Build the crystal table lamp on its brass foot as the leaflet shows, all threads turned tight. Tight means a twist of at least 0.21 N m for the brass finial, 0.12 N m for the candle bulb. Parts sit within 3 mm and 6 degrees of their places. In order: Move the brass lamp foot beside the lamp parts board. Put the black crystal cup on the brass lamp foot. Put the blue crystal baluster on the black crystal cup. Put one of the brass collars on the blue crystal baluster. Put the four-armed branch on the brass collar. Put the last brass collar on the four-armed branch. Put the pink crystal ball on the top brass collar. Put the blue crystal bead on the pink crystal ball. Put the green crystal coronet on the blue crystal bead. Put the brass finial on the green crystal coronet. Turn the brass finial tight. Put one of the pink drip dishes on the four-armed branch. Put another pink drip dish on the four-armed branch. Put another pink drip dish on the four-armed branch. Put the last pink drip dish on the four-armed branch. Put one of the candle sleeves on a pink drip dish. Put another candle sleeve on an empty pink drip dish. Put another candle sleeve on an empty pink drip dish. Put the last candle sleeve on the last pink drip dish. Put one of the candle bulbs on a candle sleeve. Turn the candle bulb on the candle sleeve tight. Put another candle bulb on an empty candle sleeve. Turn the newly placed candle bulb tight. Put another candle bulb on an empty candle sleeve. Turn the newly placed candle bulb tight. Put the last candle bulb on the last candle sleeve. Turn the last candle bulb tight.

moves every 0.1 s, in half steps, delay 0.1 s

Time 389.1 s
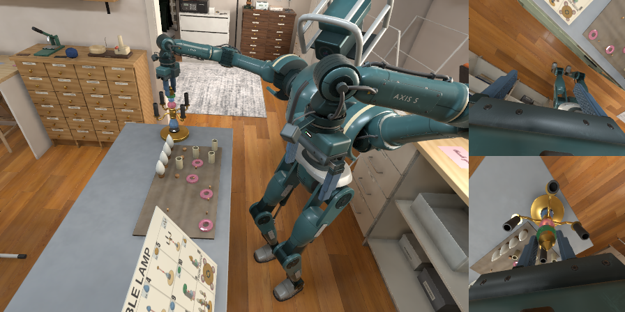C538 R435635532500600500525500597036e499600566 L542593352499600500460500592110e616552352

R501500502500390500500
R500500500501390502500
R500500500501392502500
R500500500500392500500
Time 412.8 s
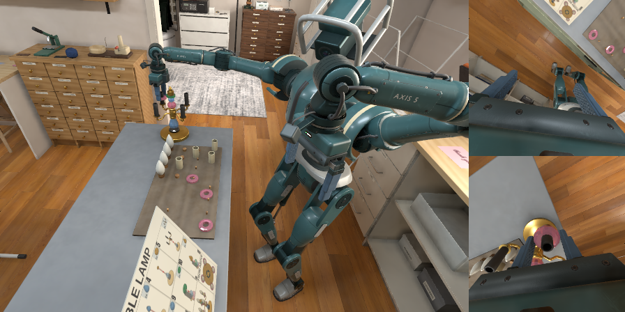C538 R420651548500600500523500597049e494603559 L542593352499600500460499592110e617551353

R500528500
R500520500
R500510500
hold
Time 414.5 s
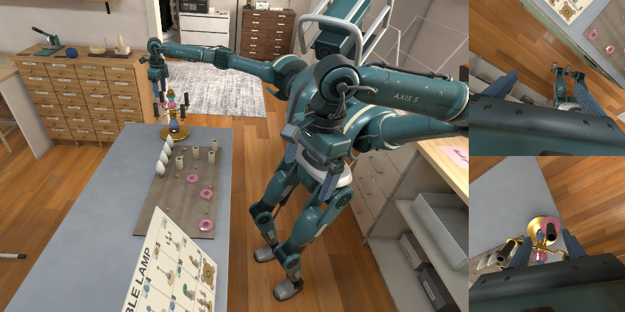C538 R420638542500600500525500597059e492599556 L542593352499600500460500592110e616551353

R502464399502512499500
R507482393502514499500
R513494393500514500500e482494466
R518506394499514498500e487500469
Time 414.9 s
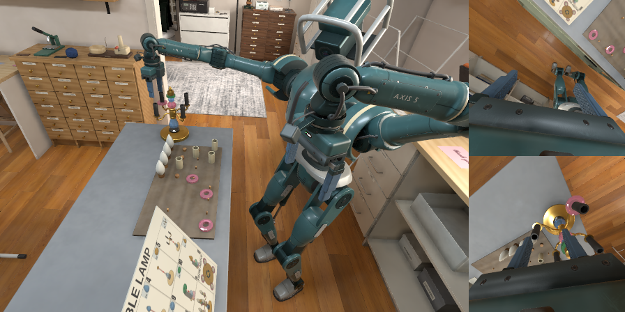C538 R421633520500600501535500594059e488597548 L542593352499600500460500592110e616551353

R523518396499514498503e489506471
R525532399500514500500
R529542403500514500500
R536548408499514498500
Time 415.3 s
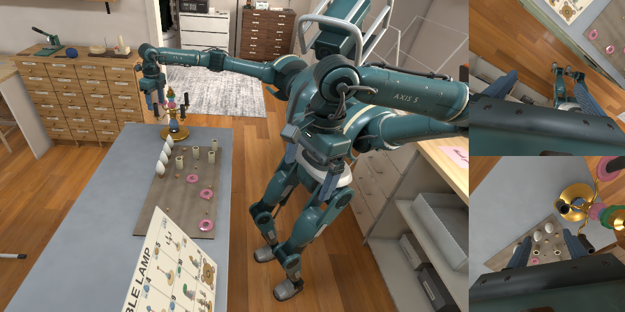C538 R426639499500600501544500590062e485599542 L542593352499600500460499592110e616552353

R541552411499514498500
R543554415500514500500
R548556416500512500500
R553556420498512501500
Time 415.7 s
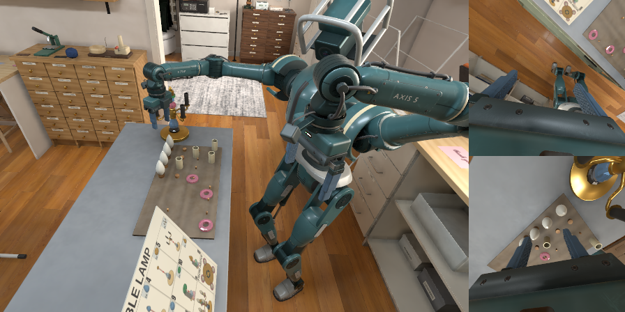C538 R435651480500600500553500585062e484605536 L542593352499600500460500592110e616552353

R555556426500512500500
R561556429500512500500
R565558431499512498500
R567558434499512498500
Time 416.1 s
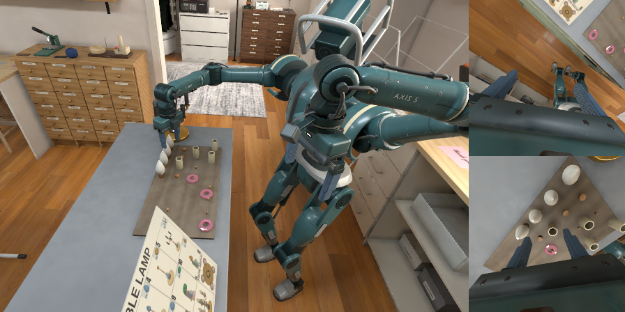C538 R448663465500600500560500580062e483611531 L542593352499600500460499592110e616552353

R565558438500512500500
R565556444500512500500
R558550451500510500500
R549542462500508500500
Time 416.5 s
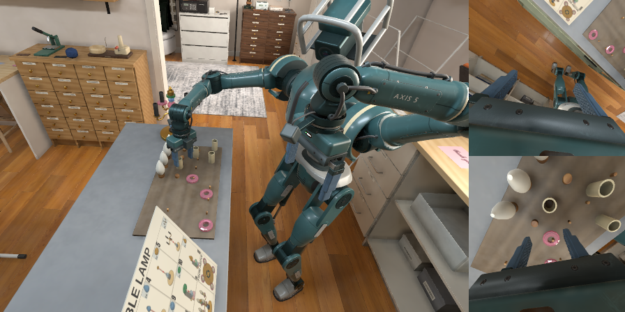C538 R462674453500600500567500575062e483618524 L542593352499600500460499592110e616552353

R537532472500506500500
R524522482
R512512493
R505504496
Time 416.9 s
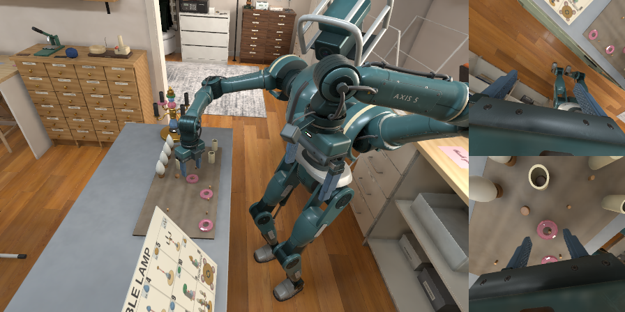C538 R467679449500600501569500573062e484621522 L542593352499600500460499592110e616552353

hold
hold
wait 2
R498506501
R498512501
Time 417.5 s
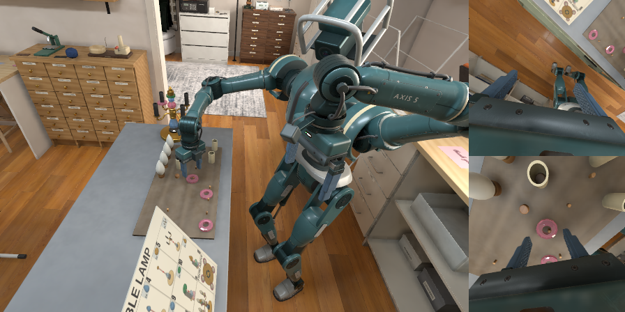C538 R467679449500600500568500573062e484621521 L542593352499600500460499592110e617552353

R500526500
R500534500
R501536502
R498530501
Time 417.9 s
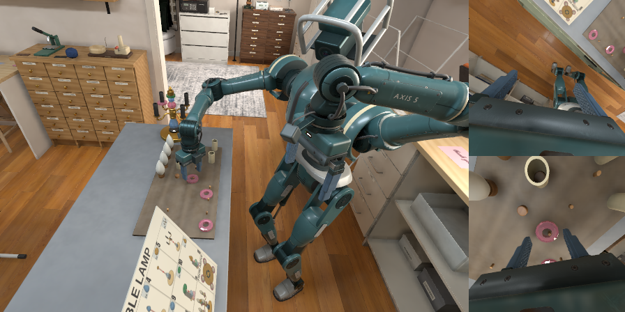C538 R467685449500600501568500573062e484623521 L542593352499600500460499592110e617552353

R500522500
R500516500
hold
hold
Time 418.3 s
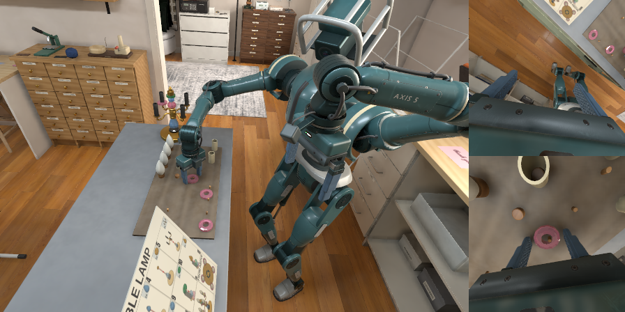C538 R467689449500600501568500573062e485625521 L542593352499600500460499592110e617552353

hold
R500500500500500500460
R500500500500500500460
R500500500500500500460
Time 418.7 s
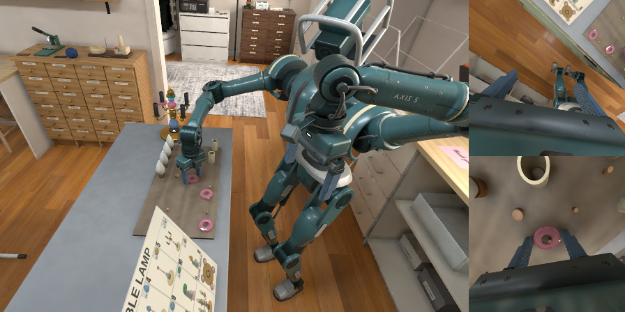C538 R467689449500600501568500573050e485625521 L542593352499600500460499592110e617552353

R500500500500500500460
R500500500500500500490
R500500500500500500490
R500500500500500500490
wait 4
R500492500
R500480500
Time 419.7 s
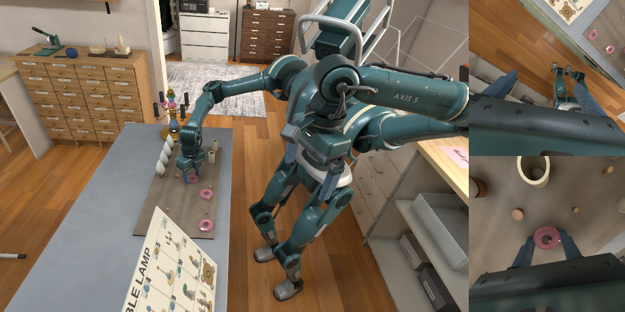C538 R467689449500600501568499573049e485625521 L542593352499600500460499592110e616552353

R500460500
R501446504
R505434525500496500500
R507430549500490500500
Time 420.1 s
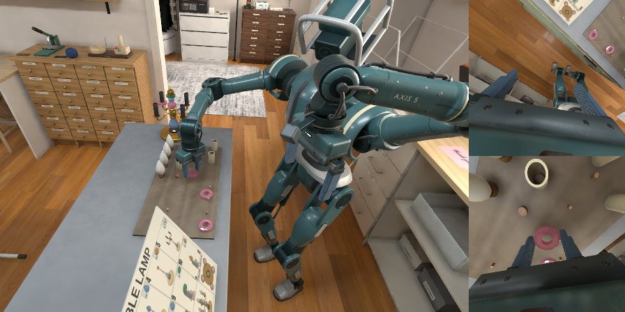C538 R468678451500600500568500574049e484620524 L542593352499600500460499592110e617552353

R509438573499480498500
R510450590500470500500
R509456602500466500500
R506456604502468499500
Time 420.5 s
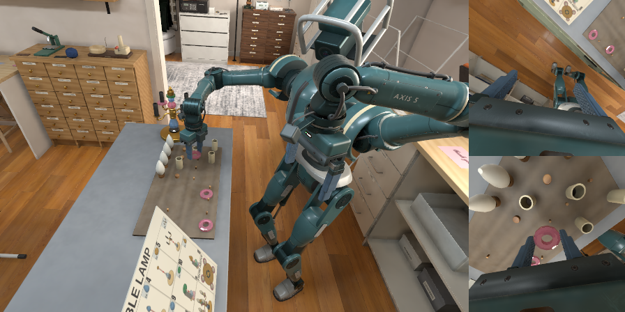C538 R469667468499600499553501585049e486614542 L542593352499600500460499592110e616552353

R503456604502468499500
R500456604502468499500
R497458603502468499500e549466587
R495458603502470499500
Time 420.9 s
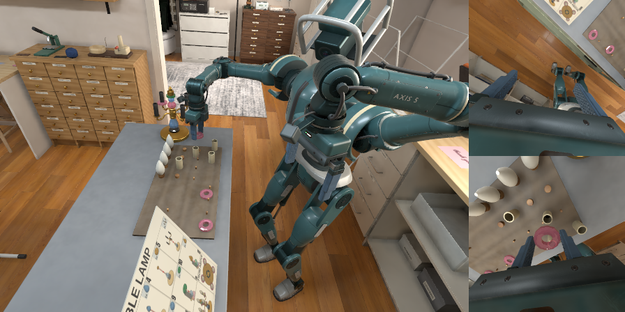C538 R469657490500600500532500595049e495608561 L542593352499600500460499592110e617552353

R492458603500470500500
R487456604500470500500
R482456603500468500500
R479458603502468499500
